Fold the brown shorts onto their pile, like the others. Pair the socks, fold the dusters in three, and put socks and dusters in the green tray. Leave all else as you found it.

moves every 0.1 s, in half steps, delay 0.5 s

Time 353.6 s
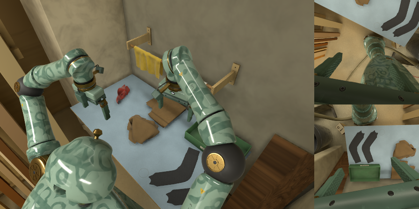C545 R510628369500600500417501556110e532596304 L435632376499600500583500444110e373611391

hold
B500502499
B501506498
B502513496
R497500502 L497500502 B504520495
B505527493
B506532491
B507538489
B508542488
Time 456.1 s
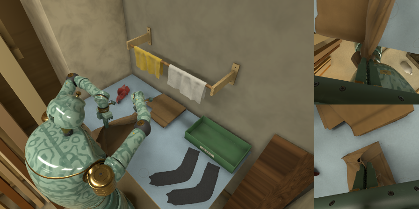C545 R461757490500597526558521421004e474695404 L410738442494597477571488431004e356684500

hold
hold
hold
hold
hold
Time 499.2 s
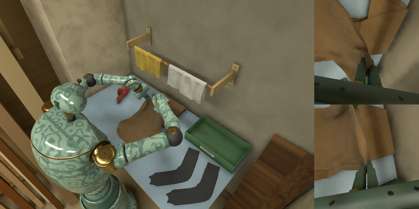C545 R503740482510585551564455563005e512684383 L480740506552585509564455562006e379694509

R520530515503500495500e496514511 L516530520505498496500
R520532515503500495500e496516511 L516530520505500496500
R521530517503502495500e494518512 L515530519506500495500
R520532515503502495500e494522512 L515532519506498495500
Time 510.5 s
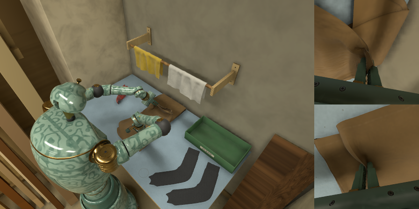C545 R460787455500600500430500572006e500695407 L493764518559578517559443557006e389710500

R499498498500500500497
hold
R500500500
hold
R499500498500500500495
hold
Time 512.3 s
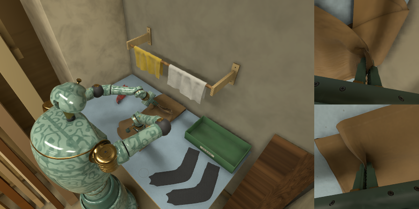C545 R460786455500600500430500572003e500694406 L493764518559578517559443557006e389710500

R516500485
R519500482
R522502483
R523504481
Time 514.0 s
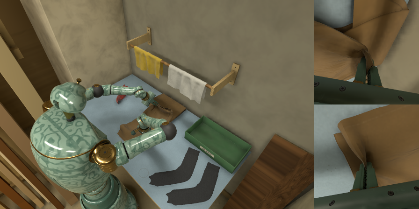C545 R471784447500600500430500572021e507691395 L493764518559578517559443557006e389710500

R530452499514528504503
R531458503514530504500
R532460505514530504503
R533462507514530504500
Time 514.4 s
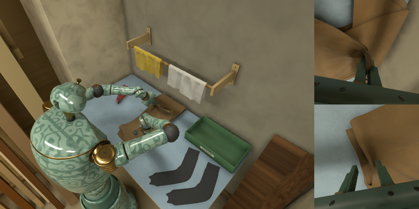C545 R476775444499600501432499573045e511684387 L493764518559578517559443557006e389710500

R535466508514530504503
R533468512515530506500
R532470515515530506503
R532472518514530504500
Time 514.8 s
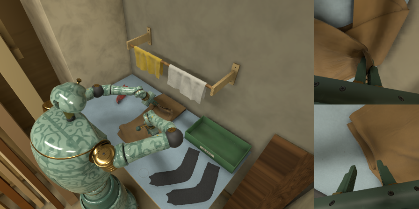C545 R483765444497599511448490585051e513681377 L493764518559578517559443557006e389710500

R530474522514530504503
R527476524515530503500
R524478524515530503503
R521478527515530506500e501498494
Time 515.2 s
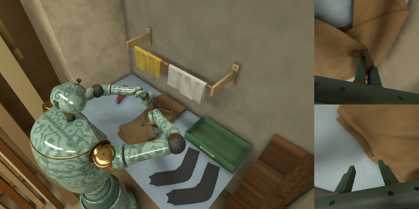C545 R490757447497598522469478593057e515681368 L493764518559578517559443557006e389710500

R521478529515530506503
R522480534515530506500
R523480535515530506500
R525482534513530507500
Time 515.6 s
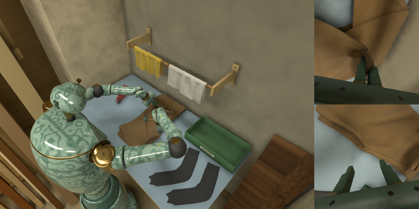C545 R496753451499595531488469594060e515682366 L493764518559578517559443557006e389710500

R526482536516530508505
R527484540516530508500
R530486540515530506503
R530488540515530506500
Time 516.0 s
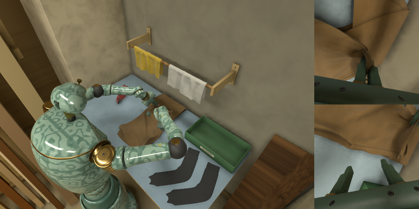C545 R501748458503591542514458590066e515682366 L493764518559578518559443557006e389710501

R530488540515528506500
R525490534514524504500
R517494525510516503500
R509496511506508501500
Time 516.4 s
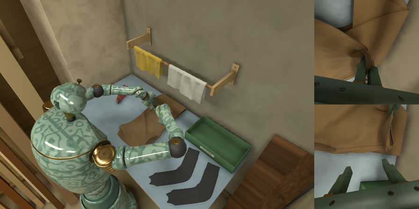C545 R507744467508586550536451579074e515684369 L493764518559579518559443557006e389710501

hold
hold
R506510508498502501503
R515522519498502504504
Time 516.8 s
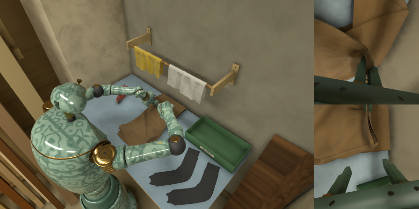C545 R512743474514582555551446567074e515686373 L493764518559579518559443557006e389710501

R521534527497502505500
R527540530497502505500
R527544530495504507500
R524542530496504508504
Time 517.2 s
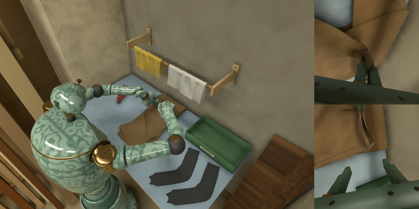C545 R513742476516581557553445564074e515686373 L493764518559578517559443557006e389710501

R521538527498504507500
R519536523497504505500
R517534522497504505500
R515532522495504507503
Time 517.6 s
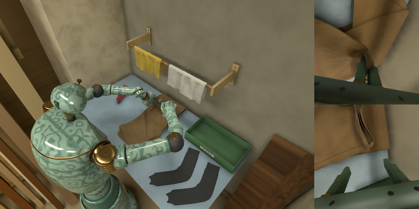C545 R517749481514583554556448564078e513690380 L493764518559579518559443557006e389710501

R512530518495504507500
R508526517497504505500
R499524518
R489522524
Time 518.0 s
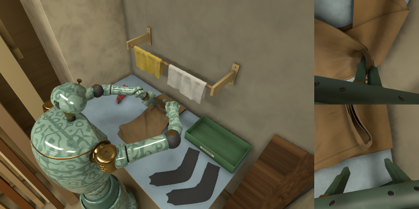C545 R522758487511585551561454564082e511696388 L493764518559579518559443557006e389710501

R475522533
R466518537
R465514533
R473508524500500500500
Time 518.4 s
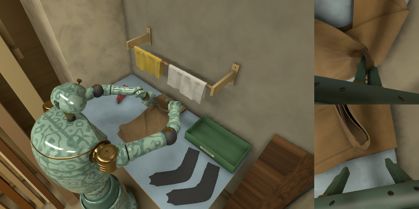C545 R525765492508587548565459564085e506701397 L493764518559579518559443557006e389710501

R486502511
hold
hold
R499500498500500500486
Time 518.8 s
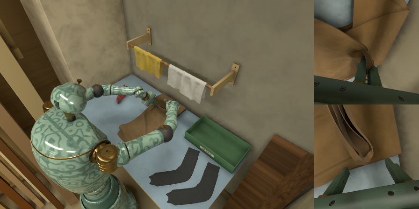C545 R520769498508587548565459564085e502703403 L493764518559579518559443557006e389710501

R499500498500500500472
R499502498
R499500498500500500486
R499500498
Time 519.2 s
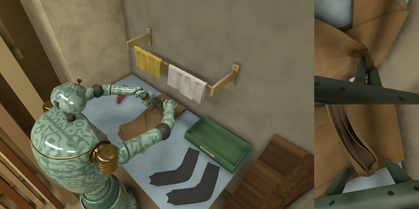C545 R517771502507587548565459564085e500704406 L493764518559578517559443557006e389710501

R497500500500500500486
R498502497
R498502497500500500490
R499502498500500500490
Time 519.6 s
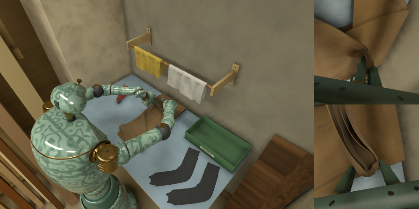C545 R517771501507588548565459564044e500705406 L493764518559579517559443557006e389710501

R499500498500500500491
R499500498502500499491
R499500498502500499494
R499500498500500500494
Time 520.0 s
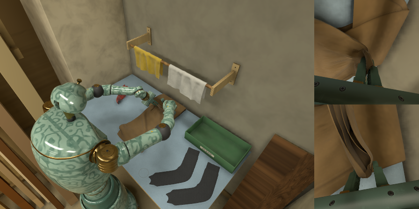C545 R516772501507588548565460564019e500705406 L493764518559579517559443557006e389710501

hold
hold
hold
hold
